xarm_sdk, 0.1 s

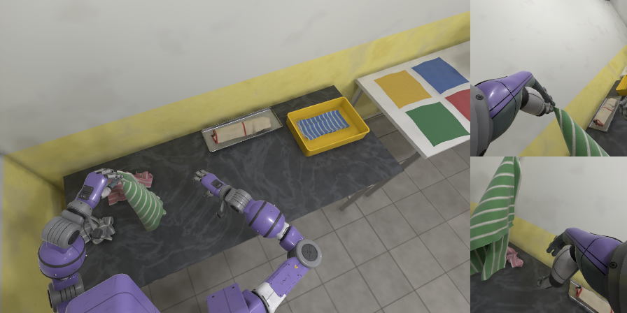R 536 -234 294, 39 41 -83, 82 25 51, 60, tips 15 9 124, 21 84 125, 4 84 125, -13 85 122. L 566 12 532, 49 -45 -74, -59 45 -67, 0, tips 14 -46 124, 21 -53 126, 4 -46 125, -12 -47 121. Base. Camera 94 -214 1308, 45 -19 -87, -38 -92 0
right.set_servo_cartesian([535.7, -234.3, 294.5, 148.1, -13.5, 115.5])
right.set_gripper_position(532)
right.move_thumb(14.6, 9.3, 124.3)
right.move_index(20.9, 84.3, 125.4)
right.move_middle(3.9, 84.4, 125.3)
right.move_ring(-13.0, 84.7, 122.0)
left.set_servo_cartesian([565.6, 12.2, 532.4, -138.1, -2.6, -129.6])
left.set_gripper_position(0)
left.move_thumb(14.1, -46.0, 123.6)
left.move_index(21.5, -52.6, 126.2)
left.move_middle(4.3, -45.5, 125.0)
left.move_ring(-12.4, -47.3, 121.2)
base.move(0.0, 0.0, 0.0)

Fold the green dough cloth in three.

right.set_servo_cartesian([534.4, -233.6, 293.8, 148.2, -14.1, 117.4])
right.set_gripper_position(534)
right.move_thumb(14.8, 8.7, 124.4)
right.move_index(20.6, 84.4, 125.0)
right.move_middle(4.3, 84.3, 125.1)
right.move_ring(-12.9, 84.9, 122.0)
left.set_servo_cartesian([558.3, 11.8, 532.4, -138.1, -2.7, -135.3])
left.move_thumb(19.8, -80.5, 103.0)
left.move_index(18.9, -28.7, 114.2)
left.move_middle(5.2, -35.4, 119.0)
left.move_ring(-12.4, -48.1, 121.1)
base.move(0.1, 0.2, 0.0)
